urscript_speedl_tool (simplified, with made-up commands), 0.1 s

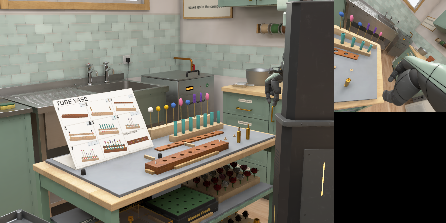R 510 394 1969, -1 100 5, -26 -5 97, 17, tips 20 30 148, 21 79 149, 8 53 88, -13 48 79. Base. Camera 592, 0 22 98, 100 1 0

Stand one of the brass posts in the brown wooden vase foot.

speedl(in_tool([0.223, -0.016, 0.067, -0.02, 0.01, -0.11]), a=5)
rq_move(209)
set_thumb([0.000, 0.000, 0.000])
set_index([0.000, 0.000, 0.000])
set_middle([0.000, 0.000, 0.000])
set_ring([0.000, 0.000, 0.000])
set_base([0.000, 0.000, 0.00])
